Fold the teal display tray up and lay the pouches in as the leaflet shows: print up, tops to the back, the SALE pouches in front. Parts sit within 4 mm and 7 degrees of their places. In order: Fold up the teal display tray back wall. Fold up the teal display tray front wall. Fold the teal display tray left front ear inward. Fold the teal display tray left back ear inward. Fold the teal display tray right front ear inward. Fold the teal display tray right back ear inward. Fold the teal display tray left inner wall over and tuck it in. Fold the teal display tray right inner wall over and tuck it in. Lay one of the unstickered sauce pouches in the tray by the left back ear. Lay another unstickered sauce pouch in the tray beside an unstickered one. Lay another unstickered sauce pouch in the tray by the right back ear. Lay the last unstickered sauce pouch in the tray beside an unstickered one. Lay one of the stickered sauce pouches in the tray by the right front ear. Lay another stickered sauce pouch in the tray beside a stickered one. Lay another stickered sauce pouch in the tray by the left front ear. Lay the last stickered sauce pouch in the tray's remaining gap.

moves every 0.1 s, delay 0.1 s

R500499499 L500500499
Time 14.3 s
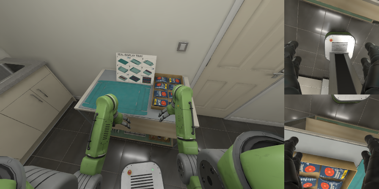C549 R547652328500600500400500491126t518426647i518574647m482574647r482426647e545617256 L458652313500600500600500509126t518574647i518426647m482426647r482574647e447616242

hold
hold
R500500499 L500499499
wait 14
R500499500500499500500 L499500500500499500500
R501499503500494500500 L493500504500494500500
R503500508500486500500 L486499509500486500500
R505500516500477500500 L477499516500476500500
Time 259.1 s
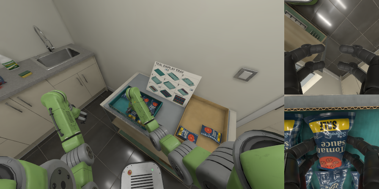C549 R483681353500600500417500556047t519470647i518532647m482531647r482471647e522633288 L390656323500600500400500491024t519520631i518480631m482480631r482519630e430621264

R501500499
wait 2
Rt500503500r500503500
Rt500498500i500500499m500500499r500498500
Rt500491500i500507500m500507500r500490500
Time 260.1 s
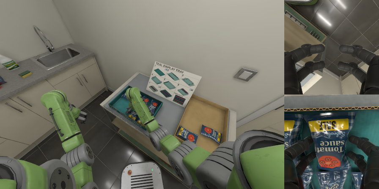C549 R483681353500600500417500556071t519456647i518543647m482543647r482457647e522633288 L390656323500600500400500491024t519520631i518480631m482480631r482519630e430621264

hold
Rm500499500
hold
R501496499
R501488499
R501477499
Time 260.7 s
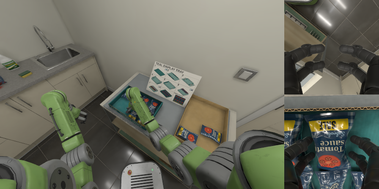C550 R483680353500600500417500556073t519455646i518545647m482544646r482455646e522633288 L390656323500600500400500491024t519520631i518480631m482480631r482519630e430621264

R501465499
R501459499
R501464499
R501475499
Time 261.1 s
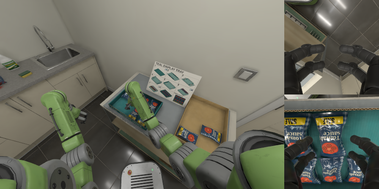C549 R483666353499600501417499556073t519455646i518545647m482544646r482455646e521629290 L390656323500600500400500491024t519520631i518480631m482480631r482519630e430621264

R501487499
hold
R501500499
hold
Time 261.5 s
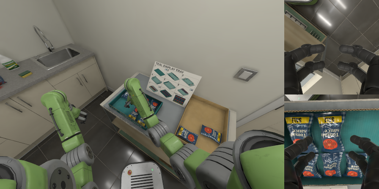C549 R483661353500600500417500556073t519455646i518545647m482544646r482455646e520626291 L390656323500600500400500491024t519520631i518480631m482480631r482519630e430621264

B500501499
B502505492
B506514481
B511523469
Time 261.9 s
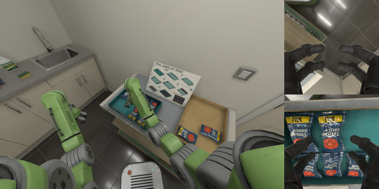C549 R482661353500600500417500556073t519455646i518545647m482544646r482455646e519626291 L390656323500600500400500491024t519520631i518480631m482480631r482519630e430621263

B516532457
B520540446
B523547437
B526551431
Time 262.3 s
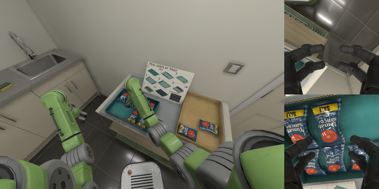C549 R483661354500600500417500556073t519455646i518545647m482544646r482455646e520626291 L390656324500600500400500491024t519520631i518480631m482480631r482519630e431622262

B528554426
B529555423
B529556422
B529556423
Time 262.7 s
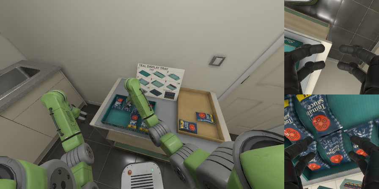C549 R483661354500600500417500556073t519455646i518545647m482544646r482455646e521626291 L390656324500600500400500491024t519520631i518480631m482480631r482519630e433621261

B528553427
B525549433
B522543441
B518537449
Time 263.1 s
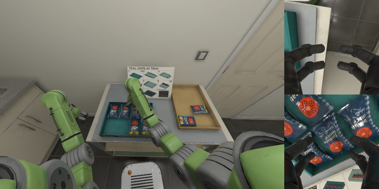C550 R484661353500600500417500556073t519455646i518545647m482544646r482455646e522626291 L391657323500600500400500491024t519520631i518480631m482480631r482519630e433621261

B514529461
B509520472
B505510485
hold
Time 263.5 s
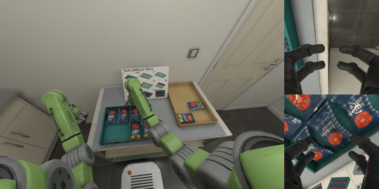C550 R484661353500600500417500556073t519455646i518545647m482544646r482455646e522626290 L391657323500600500400500491024t519520631i518480631m482480631r482519630e433621262

hold
hold
hold
hold
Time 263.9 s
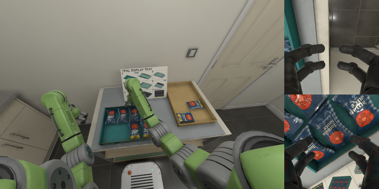C549 R483661353500600500417500556073t519455646i518545647m482544646r482455646e519626291 L390656323500600500400500491024t519520631i518480631m482480631r482519630e430621264

R512501502500494500500t500497500i500502500m500503500r500498500
R528501504500487500500t500493500i500507500m500507500r500493500
R547502506500479500500
R562502508500472500500
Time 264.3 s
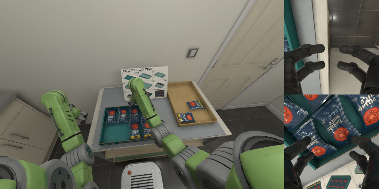C550 R491662354500600500410500544081t519451646i518548647m482548647r482452646e523626290 L390656323500600500400500491024t519520631i518480631m482480631r482519630e431621263

R569501509500469500500
R569500510500468500500
R568500511500468499500
R569500511500467499500
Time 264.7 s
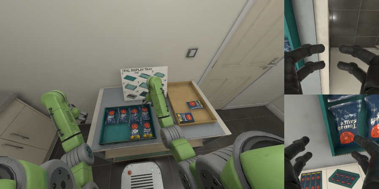C549 R519662359499600500400499500087t519449646i518551647m482551646r482449646e534625288 L390656323500600500400500491024t519520631i518480631m482480631r482519630e430621264

R569499510500467499500
R570499510500468499500
R570499510501468499500
R570499511501468499500
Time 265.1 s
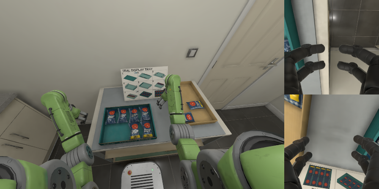C549 R548663363499600499412499453087t519449646i518551647m482551646r482449646e545622289 L390656323500600500400500491024t519520631i518480631m482480631r482519630e430621264

R569499511501468499500
R569499511501467499500
R569499510501467499500
R569499510501467499500
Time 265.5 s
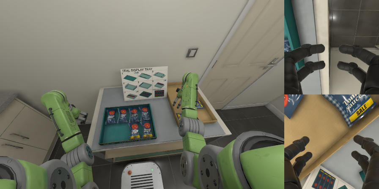C549 R578663368499600500444499417087t519449646i518551647m482551646r482449646e556616294 L390656323500600500400500491024t519520631i518480631m482480631r482519630e430621264

R568499510501468499500
R566500510501469499500
R560504509501472499500
R552508508501476499500e529470517 Le500501501
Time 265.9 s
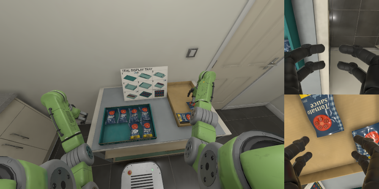C550 R606663372499600499487499401087t519449646i518551647m482551646r482449646e571608303 L390656323500600500400500491024t519520631i518480631m482480631r482519630e430621264

R538508506502482499500
R524505504502488499500
R511503501501494498500
hold
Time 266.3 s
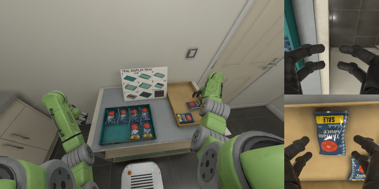C550 R621668374499600499511499401087t519449646i518551647m482551646r482449646e581599308 L390657323500600500400500491024t519520631i518480631m482480631r482519630e430622263

R499498500501500499500
hold
R499500499
R498505499
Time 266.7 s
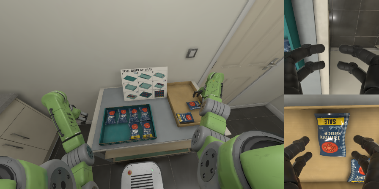C550 R621668375500600500512500401087t519449646i518551647m482551646r482449646e582599309 L390657323500600500400500491024t519520631i518480631m482480631r482519630e430622263

R498510499500501500500
R498516499
R497520499
R498521499
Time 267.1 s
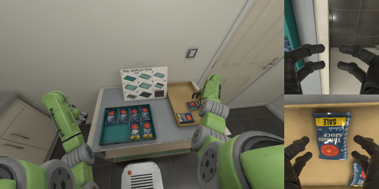C550 R621674375500600500511500401087t519449646i518551647m482551646r482449646e581601309 L390657323500600500400500491024t519520631i518480631m482480631r482519630e430622263

R499520498
R500516498
R500510499
hold
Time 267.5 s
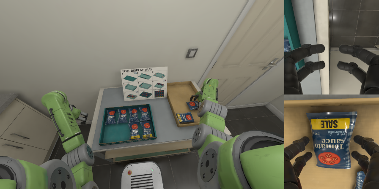C550 R620682375500600500511500401087t519449646i518551647m482551646r482449646e582603310 L390657323500600500400500491024t519520631i518480631m482480631r482519630e430622263

hold
hold
R499499498
Rt500506500i500498500m500497500r500504500
Rt500512500i500492500m500491500r500509500
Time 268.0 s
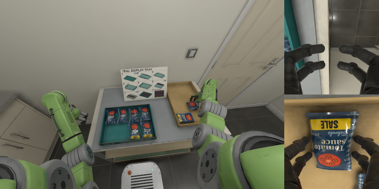C550 R620683375500600500511500401087t519449646i518551647m482551646r482449646e582603310 L390657323500600500400500491024t519520631i518480631m482480631r482519630e430622263

Rt500514500i500488500m500487500r500513500
Rt500509500i500488500m500487500r500513500
Ri500488500m500488500r500512500
Rt500505500i500488500m500493500r500506500
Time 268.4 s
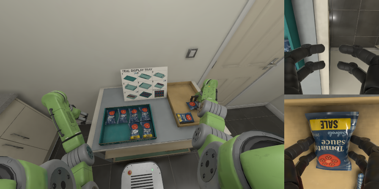C550 R620683375500600500511500401069t519459647i518544647m482543647r482458646e582604310 L390657323500600500400500491024t519520631i518480631m482480631r482519630e430622263

Rt500504500i500494500m500501500r500500501
Rt500505500i500501499r500499500
Rt500503499i500495499m500494499r500506499
Rt500509499i500486498m500484499r500516498
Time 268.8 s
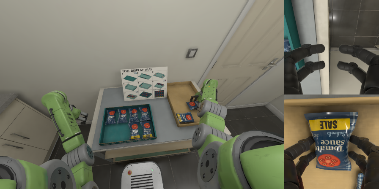C550 R620683375500600500511500401068t519460647i518544647m482545647r482457647e582604310 L390657323500600500400500491024t519520631i518480631m482480631r482519630e430622263

Rt500514497i500476496m500476496r500523496
Rt500516497i500476496m500476496r500523496
Rt500516497i500477496m500478496r500522496
Rt500515497i500481496m500481496r500519496
